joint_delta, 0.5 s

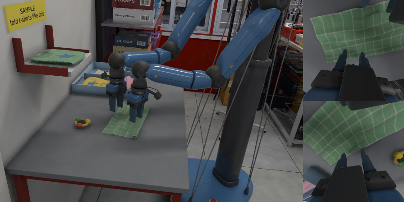R joints -14 31 64 0 -95 -109, 601 -81 860, 0 0 -100, 83 56 0, 46. L joints -19 23 78 2 -98 -38, 552 46 863, 3 -5 -100, -84 -54 0, 40. Torso joints 720. Base. Camera 963 995 1443, -41 -80 -43, -90 42 7

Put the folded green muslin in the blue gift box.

R484543411499546374497 L467473523491510683501 B500500500
